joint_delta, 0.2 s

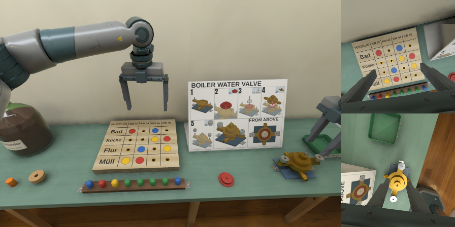R joints 111 74 -108 107 -84 91 113, 520 -491 135, 0 0 -100, -99 -17 0, 50. L joints 104 27 -91 93 -78 95 -114, 625 114 209, 0 0 -100, 0 -100 0, 128. Torso joints 587. Base. Camera 141 2 564, 78 4 -62, 4 -100 0

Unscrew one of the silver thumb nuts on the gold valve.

R488516499470486498685500 B500500500
